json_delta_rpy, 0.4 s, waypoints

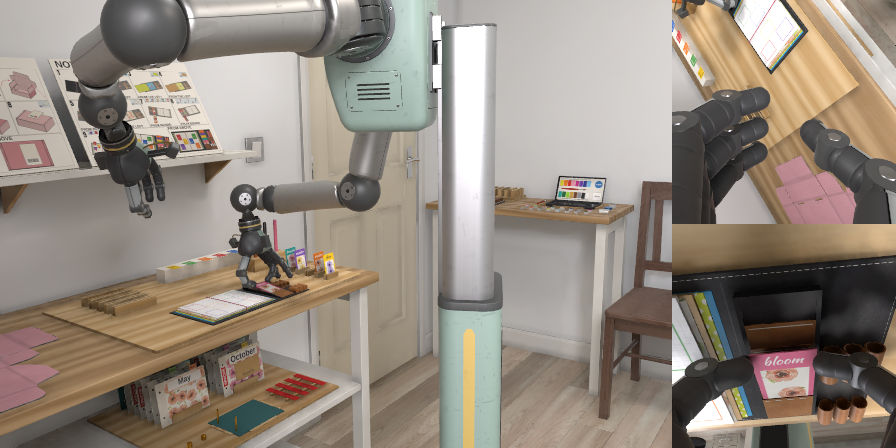R 442 -309 827, -15 3 -99, -42 -91 3, 38, tips 0 -29 129, 23 90 138, 0 26 131, -23 91 138. L 490 154 1121, 7 -61 -79, -23 76 -60, 22, tips 0 21 145, 23 -19 146, 0 -19 146, -23 -19 147. Base. Camera -152 1266 1300, 23 -95 -19, -97 -23 -3

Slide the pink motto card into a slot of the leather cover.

{"right": {"position": {"x": -2.8, "y": 1.2, "z": -1.4}, "rotation": {"roll": 0.3, "pitch": 0.8, "yaw": 0.0}, "grip": 0.18, "thumb": {"thumb_x": 0.0, "thumb_y": 3.0, "thumb_z": -1.3}, "index": {"index_x": 0.0, "index_y": 0.1, "index_z": -0.1}, "middle": {"middle_x": 0.0, "middle_y": -4.4, "middle_z": -1.7}, "ring": {"ring_x": 0.0, "ring_y": 0.1, "ring_z": -0.1}}, "left": {"position": {"x": 0.3, "y": -0.1, "z": -0.4}, "rotation": {"roll": 0.0, "pitch": 0.1, "yaw": 0.0}, "thumb": {"thumb_x": 0.0, "thumb_y": -0.5, "thumb_z": -0.1}, "index": {"index_x": 0.0, "index_y": -0.1, "index_z": -0.1}, "middle": {"middle_x": 0.0, "middle_y": -0.5, "middle_z": 0.1}, "ring": {"ring_x": 0.0, "ring_y": 0.1, "ring_z": 0.0}}, "base": {"forward": 0.0, "left": -0.1, "turn_left": 0.0}}
